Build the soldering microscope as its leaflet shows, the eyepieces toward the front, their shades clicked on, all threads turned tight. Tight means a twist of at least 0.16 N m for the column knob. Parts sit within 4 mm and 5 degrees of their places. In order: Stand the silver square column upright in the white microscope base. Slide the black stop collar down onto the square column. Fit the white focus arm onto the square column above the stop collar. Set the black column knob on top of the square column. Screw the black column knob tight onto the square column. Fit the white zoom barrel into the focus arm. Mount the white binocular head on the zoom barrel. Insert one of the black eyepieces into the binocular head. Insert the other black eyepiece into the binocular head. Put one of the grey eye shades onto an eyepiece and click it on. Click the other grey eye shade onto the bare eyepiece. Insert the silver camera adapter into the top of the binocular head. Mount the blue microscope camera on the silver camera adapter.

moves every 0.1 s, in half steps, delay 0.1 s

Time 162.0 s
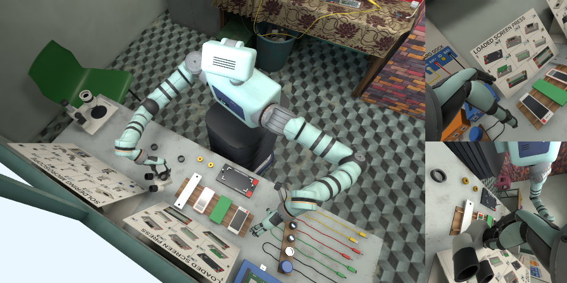C562 R430740337512584448597502526025t515522607i518561607m502559609e408727418 L529730289474595518564502577081t513510603i518411604m503410605e615710338

hold
R494488510500506500500
R484482519498512501500
R471482531498520501500
R462482537499528498500
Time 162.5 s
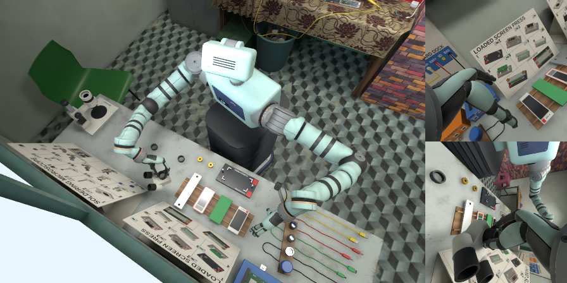C562 R429739338511584448597502523025t515522607i518561607m502559609e407728420 L530730289474595518564502577081t513510603i518411604m503410605e615710338

R454484543499532498500
R449484549498534501500
R447482551498536499500
R445482550499536498500
R445484550499536498500
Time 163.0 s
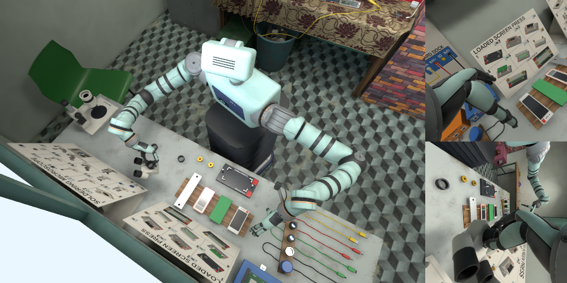C562 R415735350494584446599501490025t515522607i518561607m502559609e399731437 L529730289474595518564502577081t513510603i518411604m503410605e615710338

R446484552499536498500
R446484552500536500500
R446484552500536500500e492502554
R444484552499536498500e494502553
R444484552499536498500
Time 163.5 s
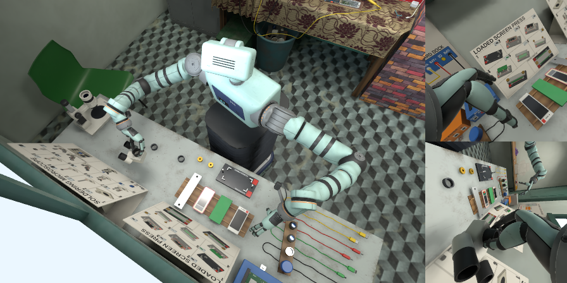C562 R398732364477584451590499456025t515522607i518561607m502559609e395731455 L529730289474595518564502577081t513510603i518411604m503410605e615710338

R446484552500536500500
R446484552500536500500
R446484552500536500500
R446482552500536500500
R446482552499536498500
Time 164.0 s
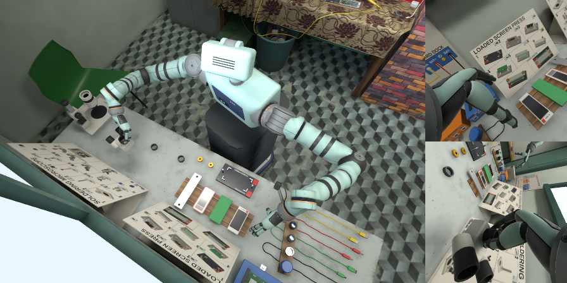C562 R382729378462584461569498428025t515522607i518561607m502559609e394728471 L529730290474595518564502577081t513510603i518411604m503410605e615711338

R446484552499536498500
R446484552502536499500e505488534
R446482552502538499500
R447482551500538500500
R446482552500536500500
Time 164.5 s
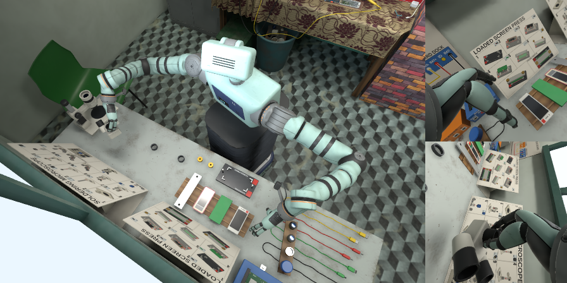C562 R366726393453585477539496408025t515522607i518561607m502559609e395724483 L529730290474595518564502577081t513510603i518411604m503410605e615710338

R446482552500536500500
R446482552502536499500
R446482554502536499500
R446482554500538500500
R446482552500538500500e500484506
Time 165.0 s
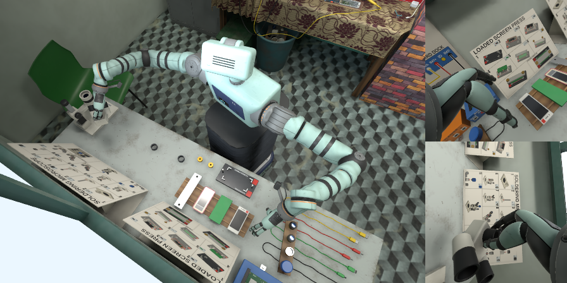C562 R349722408449586494505496400025t515522607i518561607m502559609e397718491 L529730290474595518564502577081t513510603i518411604m503410605e615710338

R447482551502536499500e499486502
R446484554502536499500
R446484554500538500500
R446484554500538500500
R445482556502536499500
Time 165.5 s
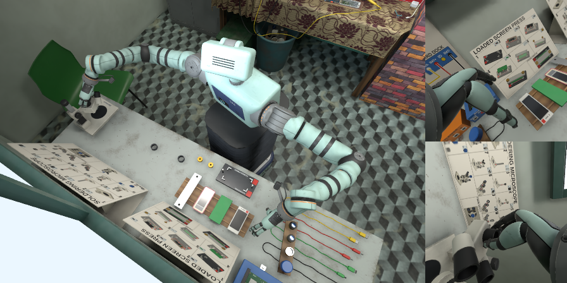C562 R333719423452587512469496405025t515522607i518561607m502559609e397713494 L529730290474595518564502577081t513510603i518411604m503410605e615710338

R445486556502536499500
R447488556502536501500
R447490556502536501500
R448494553502534499500
R461504541502526499500
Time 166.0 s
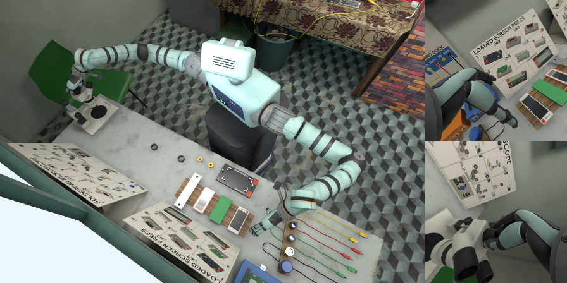C562 R317717439460587529438498421025t515522607i518561607m502559609e396709492 L529730290474595518564502577081t513510603i518411604m503410605e615710338

R476516527501518502500
R491520513
R501516502
R504508499
R504500501502500499500
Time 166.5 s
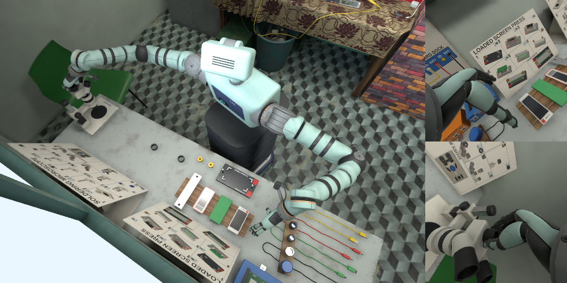C562 R311722446464587534428498431025t515522607i518561607m502559609e395710490 L529730290474595518564502577081t513510603i518411604m503410605e615710338

hold
hold
hold
hold
R506492498
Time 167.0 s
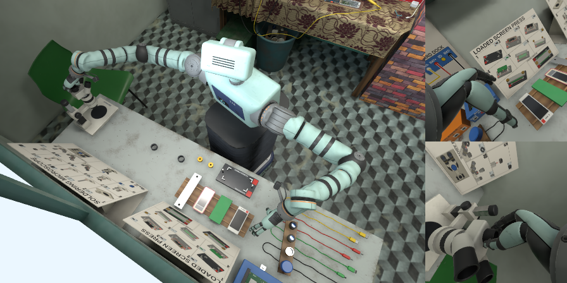C562 R311723446465587535428498431025t515522607i518561607m502559609e395711490 L529730290474595518564502577081t513510603i518411604m503410605e615710338

hold
hold
hold
R507496504506496500500
R508500506510492499500
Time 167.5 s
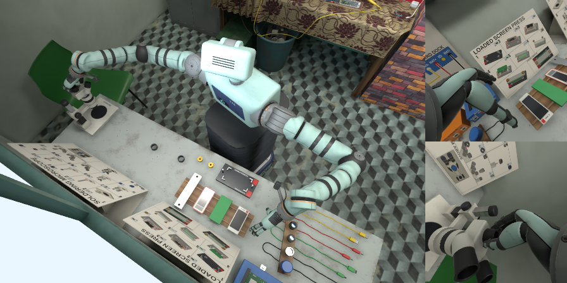C562 R311723446465587535428498431025t515522607i518561607m502559609e395711490 L529730290474595518564502577081t513510603i518411604m503410605e615710338

R505500505508494500500
hold
R504494501502498499500
hold
hold
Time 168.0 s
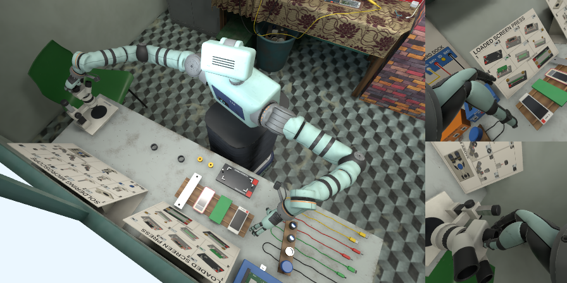C562 R312724447463585538431502428025t515522607i518561607m502559609e396711491 L529730290474595518564502577081t513510603i518411604m503410605e615710338

R502494501
R501496502
R502500501
R504504501
R504506501
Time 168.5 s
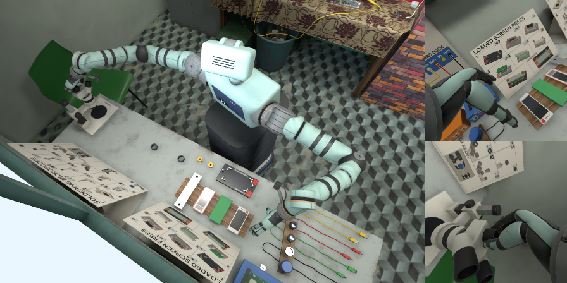C562 R311725447463585538431502428025t515522607i518561607m502559609e396711491 L529730290474595518564502577081t513510603i518411604m503410605e615710338

R502506499
R502506501
R502502501
R504498501
hold
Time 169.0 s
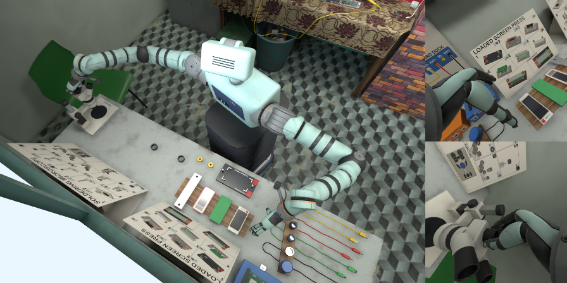C562 R311728447463585538431502428025t515522607i518561607m502559609e396712491 L529730290474595518564502577081t513510603i518411604m503410605e615710338

hold
hold
R502498501t496506498i499488498m501489497
Rt499502499i500496499m500496499
R502496501t501500500i500501500m500501500
Rt501501500i500503500m500503500
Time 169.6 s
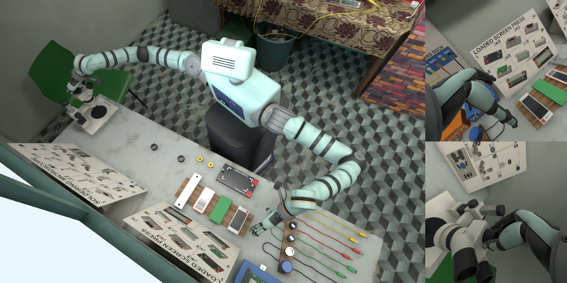C562 R311728446463585538431502428027t514519607i518560607m501558609e396712491 L529730290474595518564502577081t513510603i518411604m503410605e615710338

Rt500501500i500503500m500503500
Rt499500500i500503500m500503500
Rt499496499i500504499m501504499
Rt498493498i500505499m501505498
Rt498490497i500507498m502508497
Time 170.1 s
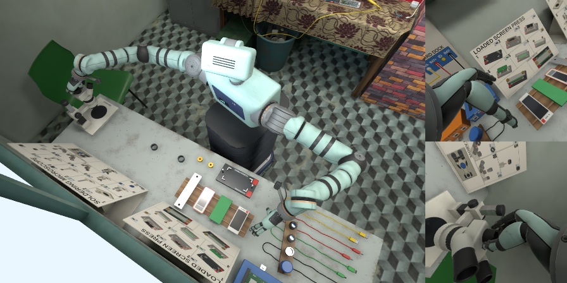C562 R311728447463585538431503428033t515518607i518565607m501563609e396712491 L529730290474595518564502577081t513510603i518411604m503410605e615710338

Rt498491498i500507499m501507497
Rt499495499i500503499m501504498
Ri500499500
hold
R502496501
R502494501
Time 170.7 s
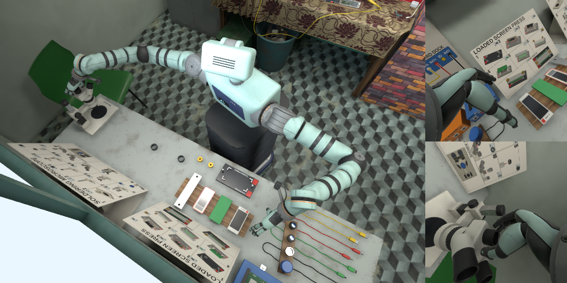C562 R311728447463585538431503428049t513509604i518570605m503570605e396712491 L529730290474595518564502577081t513510603i518411604m503410605e615710338

R504492499
R506488498
R511478493
R515466488
R519460485
